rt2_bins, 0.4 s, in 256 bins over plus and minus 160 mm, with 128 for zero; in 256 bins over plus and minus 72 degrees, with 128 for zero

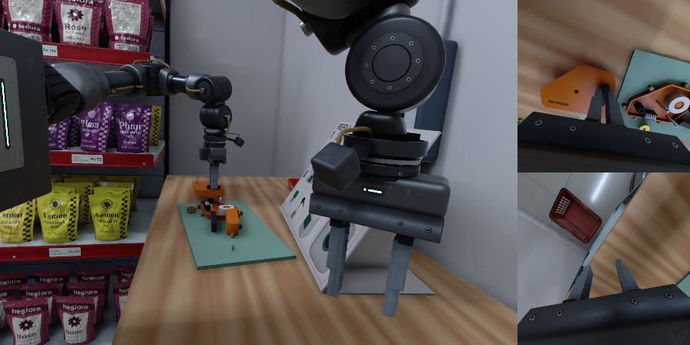R 619 -111 116, 0 0 -100, -86 51 0, 42. L 387 538 54, 0 0 -100, 33 -94 0, 8. Base. Camera 503 -383 281, 2 98 -19, 100 -1 7

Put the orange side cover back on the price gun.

0 128 128 128 128 128 128 158 142 90 157 128 128 128 242 128 128 128
